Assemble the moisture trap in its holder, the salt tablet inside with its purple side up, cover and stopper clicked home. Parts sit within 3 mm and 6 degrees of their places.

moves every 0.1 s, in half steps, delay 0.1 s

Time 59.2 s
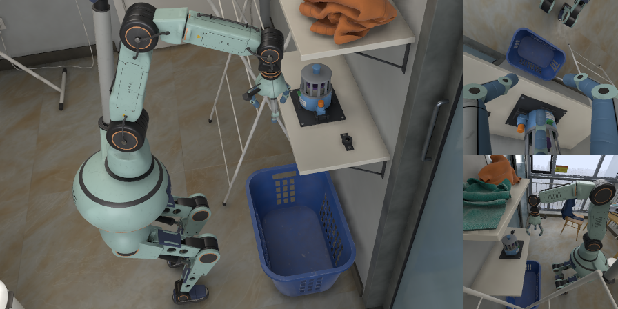C548 R505783552497600509486491599077t500453646i540523646m460523646e422700552

R500500500
hold
hold
hold
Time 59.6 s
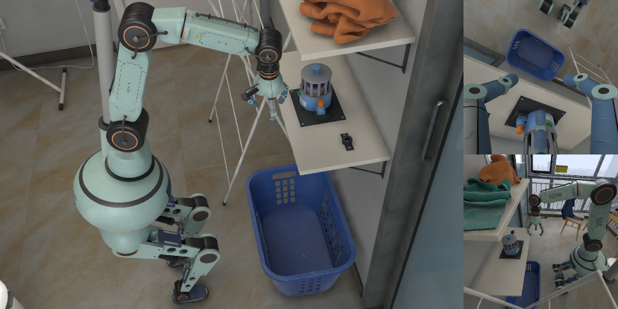C548 R505783552497600509486491599077t500453646i540523646m460523646e422700552

hold
hold
hold
hold
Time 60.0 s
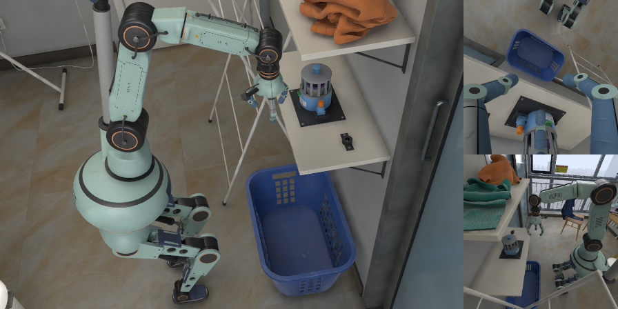C548 R505783552497600509486491599077t500453646i540523646m460523646e422700552

hold
hold
hold
hold
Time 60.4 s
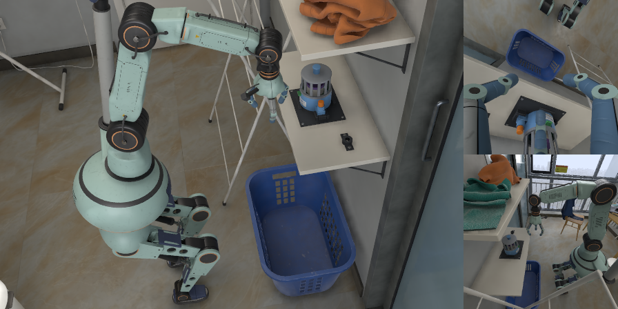C548 R505783552497600509486491599077t500453646i540523646m460523646e422700552

done
